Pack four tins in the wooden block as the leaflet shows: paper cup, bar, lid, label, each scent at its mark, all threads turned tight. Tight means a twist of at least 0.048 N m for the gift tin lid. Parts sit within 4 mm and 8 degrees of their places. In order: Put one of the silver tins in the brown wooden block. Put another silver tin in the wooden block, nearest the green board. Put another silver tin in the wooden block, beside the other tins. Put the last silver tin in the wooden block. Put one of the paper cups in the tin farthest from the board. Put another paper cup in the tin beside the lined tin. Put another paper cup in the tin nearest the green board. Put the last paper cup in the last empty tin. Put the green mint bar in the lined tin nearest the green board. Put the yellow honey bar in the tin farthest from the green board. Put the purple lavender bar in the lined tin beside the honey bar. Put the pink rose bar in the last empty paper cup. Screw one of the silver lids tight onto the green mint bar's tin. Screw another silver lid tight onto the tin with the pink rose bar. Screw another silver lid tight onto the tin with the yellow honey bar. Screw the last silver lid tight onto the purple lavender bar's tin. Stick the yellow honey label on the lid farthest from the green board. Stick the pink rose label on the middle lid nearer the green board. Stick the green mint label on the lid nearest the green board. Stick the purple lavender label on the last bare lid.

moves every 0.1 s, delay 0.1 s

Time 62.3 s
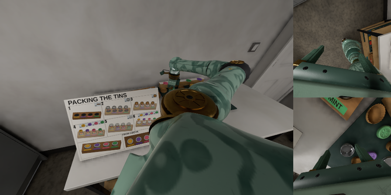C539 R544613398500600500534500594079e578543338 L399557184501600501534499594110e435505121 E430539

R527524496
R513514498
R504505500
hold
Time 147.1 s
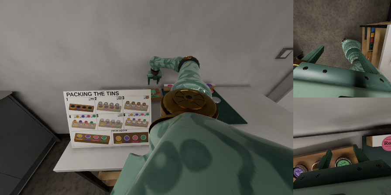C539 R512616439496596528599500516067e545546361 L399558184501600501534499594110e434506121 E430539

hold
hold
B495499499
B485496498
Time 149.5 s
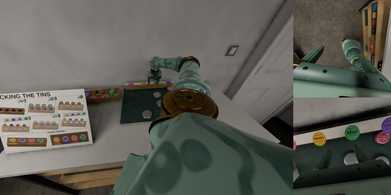C539 R512615439496596528599499516067e543546361 L399558184501600501534499594110e432506120 E430539

B456480490
B456480490
B459481491
B464484492
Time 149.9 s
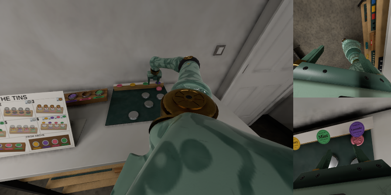C539 R511616439496596528599500516067e542546361 L399557184501600501534499594110e432506120 E430539

B472488494
B481492496
B491496499
hold
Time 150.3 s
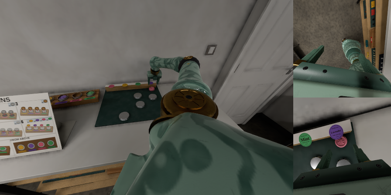C539 R511615439496596528599500516067e544546361 L399557184500600501534499594110e433506121 E430539

hold
hold
hold
hold
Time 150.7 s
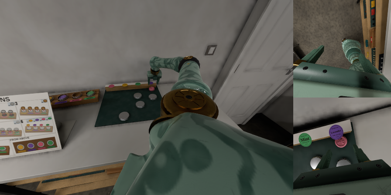C539 R512615439496596528599499516067e545546361 L399558184501600501534499594110e434506121 E430539

hold
hold
hold
hold
hold
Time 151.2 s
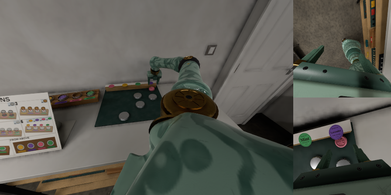C539 R512615439496596528599499516067e545546361 L399558184501600501534499594110e434506121 E430539

hold
R498510504
R497521508
R496528511
R497528511
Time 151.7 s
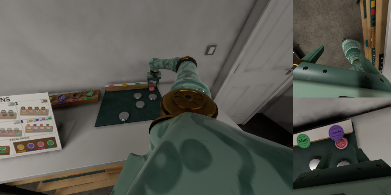C539 R511620441496596528599500516067e541546363 L399558184501600501534499594110e434506121 E430539

R498523509
R499517506
R500511503
R500507502
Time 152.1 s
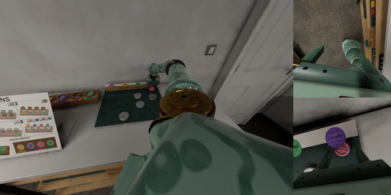C539 R510630445496596528599500516067e531550365 L399558184501600501534499594110e434506121 E430539

R500503501
hold
hold
R501499500500500500482
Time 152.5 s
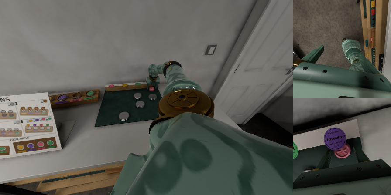C539 R510632445496596528599499516067e529552365 L399558184501600501534499594110e434506121 E430539

hold
hold
R500500499
R500498499
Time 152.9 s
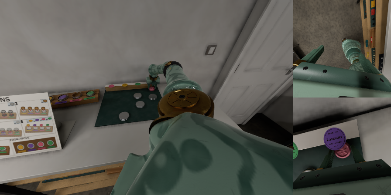C539 R510632445496596528599499516052e529552365 L399558184501600501534499594110e434506121 E430539

R500489497
R502479494
R503479486
R503485481
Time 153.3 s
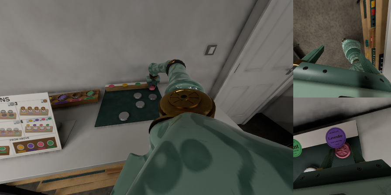C539 R510628444496596528599499516052e534549364 L399558184501600501534499594110e434506121 E430539

R502492486
hold
hold
hold
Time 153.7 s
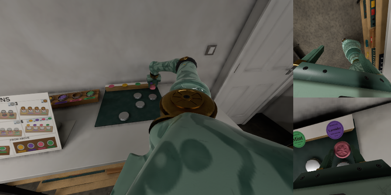C539 R511623439496596528599499516052e543546362 L399558184501600501534499594110e434506121 E430539

hold
hold
R501500500
R501500500
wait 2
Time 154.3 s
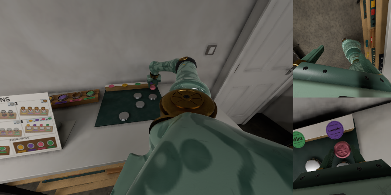C539 R511624439496596528599500516052e542546362 L399558184501600501534499594110e434506121 E430539

R501484500
R497469499
R479464499
R458469499
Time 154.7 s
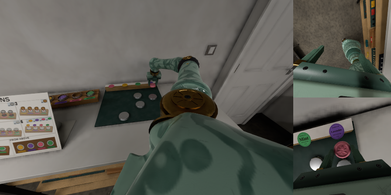C539 R510616439496596528599500516052e545546361 L399558184501600501534499594110e434506121 E430539

R441479500
R435490500
R435497497
R436499493e453499505
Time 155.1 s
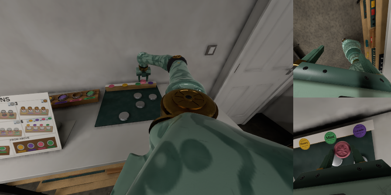C539 R486608439496596528599499516052e533546365 L399558184501600501534499594110e434506121 E430539

R436500487
R437499481
R440501475
R442502471
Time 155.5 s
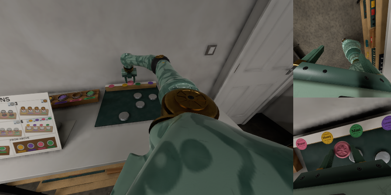C539 R460609433496596528599499516052e514546366 L399558184501600501534499594110e434506121 E430539

R444502467
R445502464
R448502462
R452503461e470496491
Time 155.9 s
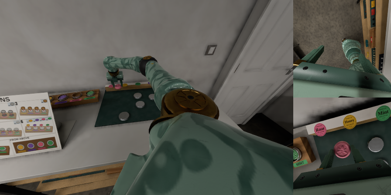C539 R437610419496596529599499516052e500546364 L399558184501600501534499594110e434506121 E430539

R461502467e474496491
R471501475
R485501486
R495500495
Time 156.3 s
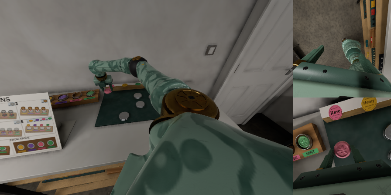C539 R422611407496596529599499516052e489546360 L399558184501600501534499594110e434506121 E430539

hold
hold
hold
B503502499
B509507498
